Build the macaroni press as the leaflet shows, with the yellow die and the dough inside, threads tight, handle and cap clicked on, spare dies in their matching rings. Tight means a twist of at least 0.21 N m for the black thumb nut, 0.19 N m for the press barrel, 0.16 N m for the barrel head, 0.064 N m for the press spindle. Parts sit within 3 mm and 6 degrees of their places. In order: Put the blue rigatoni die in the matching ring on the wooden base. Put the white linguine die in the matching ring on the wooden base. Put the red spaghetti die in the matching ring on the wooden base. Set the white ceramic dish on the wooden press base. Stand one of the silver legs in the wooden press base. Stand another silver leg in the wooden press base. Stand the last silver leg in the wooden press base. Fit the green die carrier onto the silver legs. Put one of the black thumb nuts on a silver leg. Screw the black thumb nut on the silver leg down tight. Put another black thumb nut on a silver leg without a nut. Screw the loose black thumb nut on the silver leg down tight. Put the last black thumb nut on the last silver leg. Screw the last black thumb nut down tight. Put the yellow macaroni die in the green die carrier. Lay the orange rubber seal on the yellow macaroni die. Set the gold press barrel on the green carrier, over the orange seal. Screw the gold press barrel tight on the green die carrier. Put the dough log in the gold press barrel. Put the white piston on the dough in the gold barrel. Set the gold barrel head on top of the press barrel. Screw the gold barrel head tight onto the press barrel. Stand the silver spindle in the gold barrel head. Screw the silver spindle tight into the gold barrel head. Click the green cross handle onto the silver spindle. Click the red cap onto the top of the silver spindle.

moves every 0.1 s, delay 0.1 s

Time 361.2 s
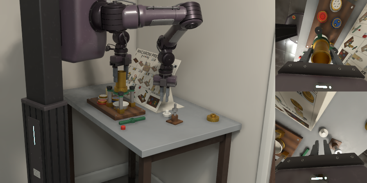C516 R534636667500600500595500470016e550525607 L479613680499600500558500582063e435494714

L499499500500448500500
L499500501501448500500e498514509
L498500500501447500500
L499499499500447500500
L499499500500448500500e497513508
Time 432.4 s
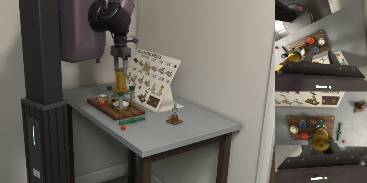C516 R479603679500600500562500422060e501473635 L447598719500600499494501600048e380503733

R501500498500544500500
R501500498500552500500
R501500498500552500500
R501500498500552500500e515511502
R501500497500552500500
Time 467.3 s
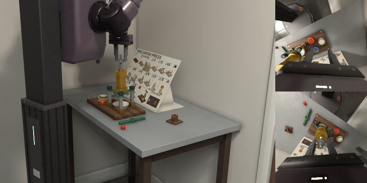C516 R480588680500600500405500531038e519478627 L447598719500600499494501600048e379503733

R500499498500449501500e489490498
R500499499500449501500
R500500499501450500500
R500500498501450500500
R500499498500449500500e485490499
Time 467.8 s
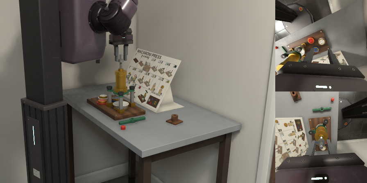C516 R480588680500600500420500440038e512473626 L447598719500600499494501600048e379503733

R501499498500449500500
R500499499500450500500
R500500499500450500500
R500500499500449500500e493497500
R500499498500449500500
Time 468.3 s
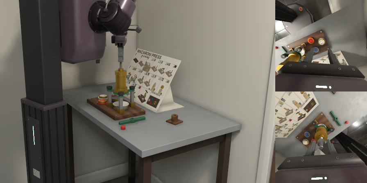C516 R480588680500600500504500400038e505468625 L447598719500600499494501600048e379503733

R500499498500453500500
R500499498500471500500
R500499499500490501500
hold
R501500499500500500463
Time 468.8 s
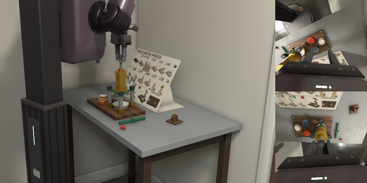C516 R480588680500600500564500423038e501466624 L447598719500600499494501600048e379503733

hold
hold
hold
hold
hold
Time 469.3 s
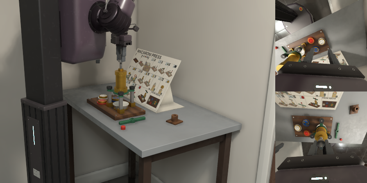C516 R480588680500600500564500423025e501466624 L447598719500600499494501600048e379503733

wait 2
R500499498500522500500
R500500498500543500500
R500500498500550500500
R500500498500550500500
R500500499500550500500
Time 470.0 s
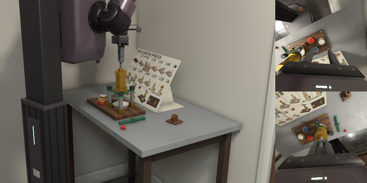C516 R480588680500600500518500402026e506469625 L447598719500600499494501600048e379503733

R500500499500551500500e512509504
R500500499500551500500
R500500499500551500500
R500499499500551500500
R500499499500551500500
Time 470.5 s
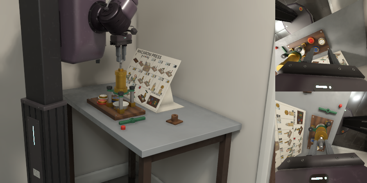C516 R480588679500600500429500429026e514474626 L447598719500600499494501600048e379503733

R500499500500551500500e509510503
R500499500500551500500
R500499500500550500500
R501499500500550500500
R501499500500551500500e508510503
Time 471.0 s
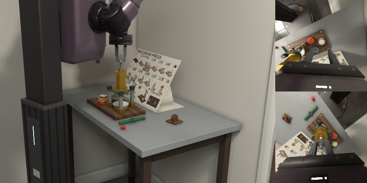C516 R479588679500600500402500517026e520480627 L447598719500600499494501600048e379503732

R501499500500551500500
R501499500500550500500
R501499499500551500500e507510503
R501499499500551500500
R501499499500551500500
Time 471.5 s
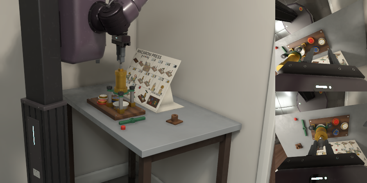C516 R479588679499600500458500591026e525486629 L447598719500600499494501600048e379503733

R502499499500551500500
R502499499500551500500e505509502
R501499499500550500500
R501499499500551500500
R501499498499551500500e504510503
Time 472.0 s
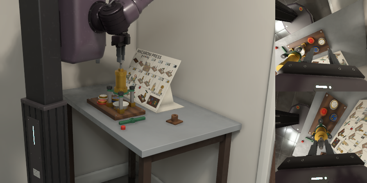C516 R479588680500600500550500586026e529492630 L447598719500600499494501600048e379503733

R501499498499550500500e500501501
R501499498500550500500e498497500
R501499498500547500512
R501499498500530500500
hold
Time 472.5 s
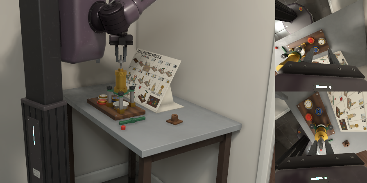C516 R480588680500600500599500510026e530495630 L447598719500600499494501600048e379503733

hold
R499500498500496500500
R499500498500478500500e496494500
R499500499500459500500
R500499499500451500500
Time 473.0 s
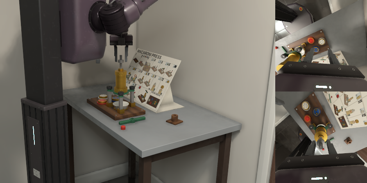C516 R480589680500600500599500514038e530494630 L447598719500600499494501600048e379503733

R500499498500450500500e494489498
R500499498500450500500
R500499499500449500500
R500499499500449500500e493489498
R500500498500450500500
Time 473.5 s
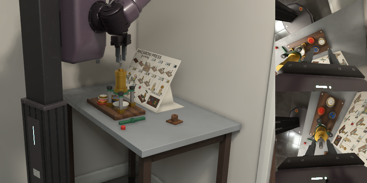C516 R480588680500600500546500589038e527489630 L447598719500600499494501600048e379503733

R500500498501449500500
R500499499501449500500e492489497
R500499499500449500500
R500499498500450500500e490489499
R500499498500450500500
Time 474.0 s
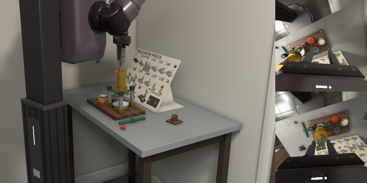C516 R480588680500600500453500588038e522483628 L447598719500600499494501600048e379503733

R500500498500450500500
R500500499500450500500e489490499
R500499499500449501500
R500499498500449501500
R500499498501449500500e488489498
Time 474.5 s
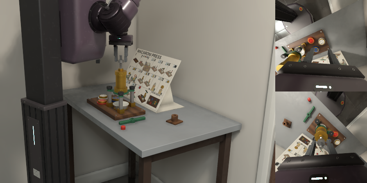C516 R480588680500600499401500512038e516477627 L447598719500600499494501600048e379503733

R500499499501449500500
R500500499500450500500
R500500498500450500500e486491499
R501499498500449500500
R500499498500449500500
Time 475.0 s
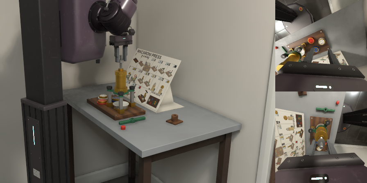C516 R480589680500600500433500426038e509471626 L447598719500600499494501600048e379503733

R500499499500450501500e485492499
R500499499500450501500e491496499
R500499499501449500500e496499500
R500500498501449500500e500501501
R501500498500453500500e501501502
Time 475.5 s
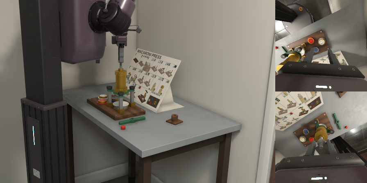C516 R480588680500600500523500403038e503468625 L447598719500600499494501600048e379503733

R500499499500471500500
R500499499500490500500
hold
R500500498500500500463
hold
hold
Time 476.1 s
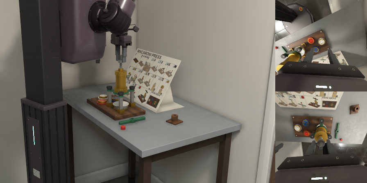C516 R480588680500600500564500423038e503467625 L447598719500600499494501600048e379503733

R500499499
hold
hold
hold
hold
R500499498500522500500
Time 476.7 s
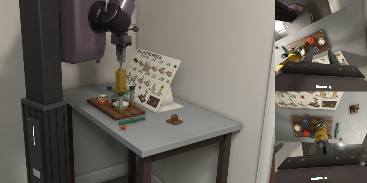C516 R480588680500600500564500423026e503467625 L447598719500600499494501600048e379503733

R500500498500544500500
R500500498500551500500
R500500499500551500500
R500500499500552500500e513510503
R500500499500552500500
